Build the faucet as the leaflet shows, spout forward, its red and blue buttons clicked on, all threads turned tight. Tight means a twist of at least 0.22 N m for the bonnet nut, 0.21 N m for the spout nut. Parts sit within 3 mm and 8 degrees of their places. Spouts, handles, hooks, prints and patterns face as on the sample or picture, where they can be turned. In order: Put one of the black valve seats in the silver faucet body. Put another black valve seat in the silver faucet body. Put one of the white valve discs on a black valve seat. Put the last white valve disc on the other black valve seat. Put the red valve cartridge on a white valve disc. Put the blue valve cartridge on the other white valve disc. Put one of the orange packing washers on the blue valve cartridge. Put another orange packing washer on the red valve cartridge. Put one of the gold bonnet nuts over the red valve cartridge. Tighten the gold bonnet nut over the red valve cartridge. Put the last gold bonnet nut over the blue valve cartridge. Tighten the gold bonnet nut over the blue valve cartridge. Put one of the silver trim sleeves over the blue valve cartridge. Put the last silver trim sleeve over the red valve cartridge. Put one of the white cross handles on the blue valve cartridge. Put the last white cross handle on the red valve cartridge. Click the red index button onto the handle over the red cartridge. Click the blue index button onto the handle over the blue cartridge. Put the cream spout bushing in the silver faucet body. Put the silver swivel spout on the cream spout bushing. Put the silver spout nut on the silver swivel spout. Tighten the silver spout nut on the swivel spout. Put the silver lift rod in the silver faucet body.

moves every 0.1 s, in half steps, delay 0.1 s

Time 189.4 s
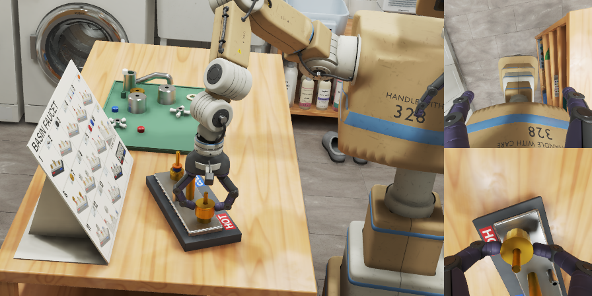C529 R511721578500600500401500514036t500472630i500525631e519617625 L633656581500600500401500511126t500575646i500426647e688591616

R502496503500606500500
R502496503500606500500t500509497
R502496503500608500500i500487495
R504496502500606500500
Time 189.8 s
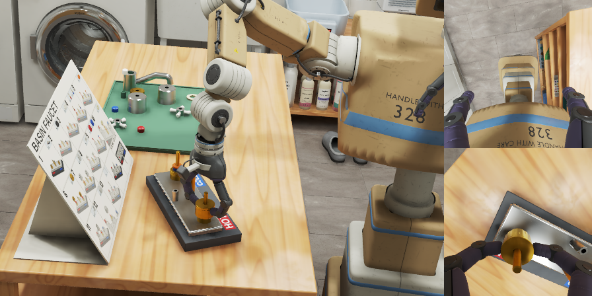C529 R511721578500600500440500580035t500473630i500525630e515621627 L632656581500600500401500511126t500575646i500426647e688591616

R504496502500606500500
R504496502500606500500
R504496502500606500500
R504496502500604500500
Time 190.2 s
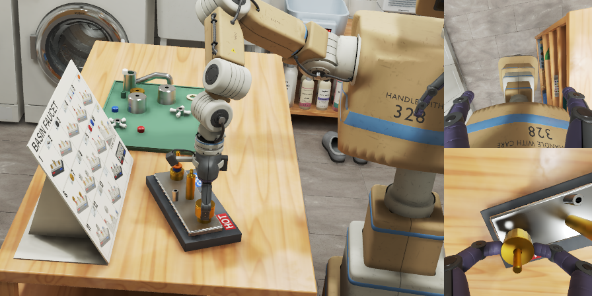C529 R511721578500600500516500599035t500473630i500525631e513624628 L632656581500600500401500511126t500575646i500426647e688591616

R504496502500606500500
R503496500500606500500
R503496500500608500500
R504496499500608500500e492520496
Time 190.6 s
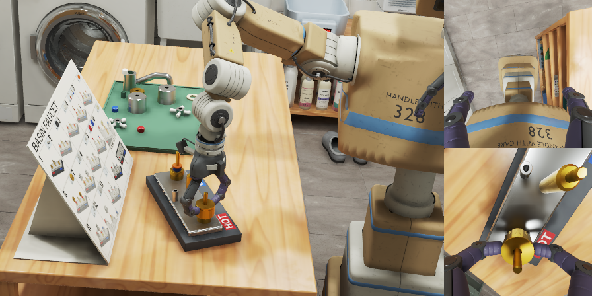C529 R511721578500600500587500550035t500473630i500525631e511627628 L633656581500600500401500511126t500575646i500426647e688591616

R504496499500606500500
R503496500500608500500
R503496500500606500500
R502496499500606500500
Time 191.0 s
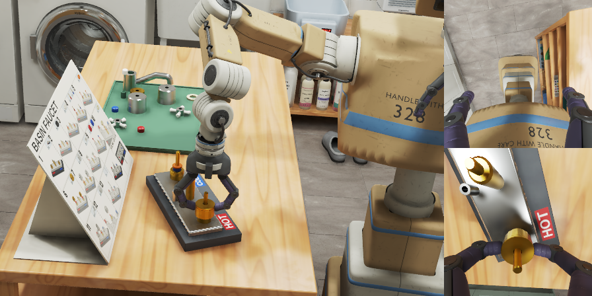C529 R511721578500600500596500473035t500473630i500525631e509630629 L633656581500600500401500511126t500575646i500426647e688591616

R502496499500606500500
R502496499500606500500
R502496499500604500500
R502496499498606501500
